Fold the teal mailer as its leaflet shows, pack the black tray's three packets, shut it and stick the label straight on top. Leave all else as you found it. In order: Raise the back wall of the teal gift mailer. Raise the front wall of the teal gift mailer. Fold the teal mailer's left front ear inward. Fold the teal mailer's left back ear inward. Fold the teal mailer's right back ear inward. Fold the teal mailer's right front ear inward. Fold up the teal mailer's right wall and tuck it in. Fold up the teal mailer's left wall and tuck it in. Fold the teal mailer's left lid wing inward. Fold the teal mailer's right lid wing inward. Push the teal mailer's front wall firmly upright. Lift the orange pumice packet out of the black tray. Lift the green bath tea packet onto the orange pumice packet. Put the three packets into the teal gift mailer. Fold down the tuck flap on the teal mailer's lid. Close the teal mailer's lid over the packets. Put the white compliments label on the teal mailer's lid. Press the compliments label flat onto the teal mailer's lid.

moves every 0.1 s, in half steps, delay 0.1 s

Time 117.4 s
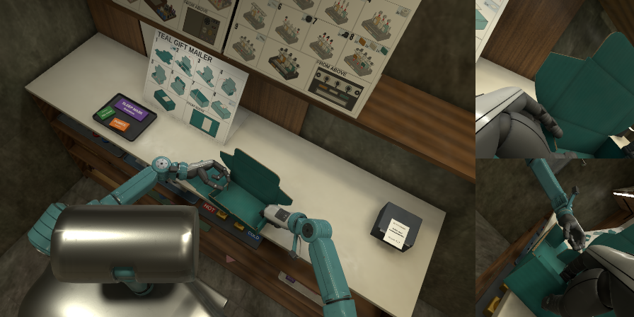C558 R538775363493597523423480560000t516546623i517565625m507545562e573730270 L500770394577520440438501421014t520476624i518436624m506456573e403750351

R500520502t501513494i500491497
R500526500t501512495
Ri500492497
R502526500t500511496i501492498
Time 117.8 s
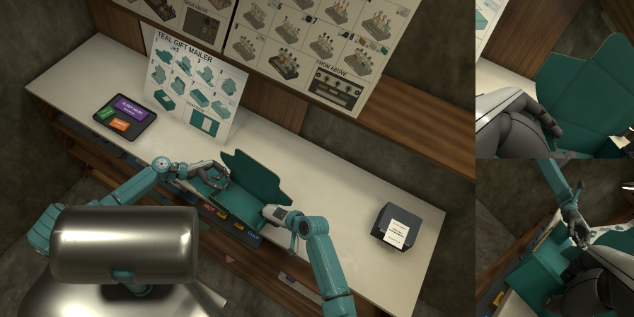C558 R538775363496598521422484561000t516546624i516565625m507545561e573729272 L500770394577520440438501421013t520474624i518436624m506456573e403749351

hold
Ri501493498
Rt500510496
Lt496500500i498501500
Lt496496499i499506499m500500498
L500518502t496491498i499510498m500500497
Lm500500497
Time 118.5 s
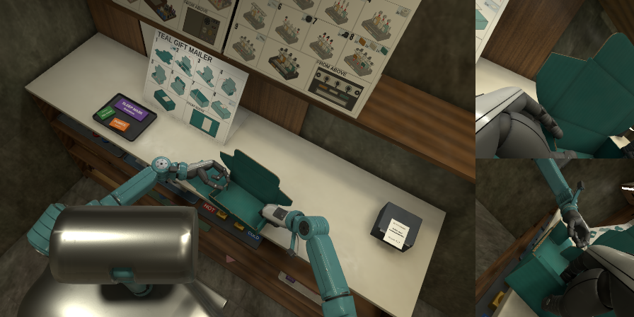C558 R538775363496598521422484561000t516546624i516565624m507545561e573729272 L500770394577520440438501421011t521473624i517439624m506456573e403750351

Li500502500m500500497
L502510502t495500500i500496501m500500497
L502510504t495504501i499493502m500500497
Lt495505501i499492502m500500497
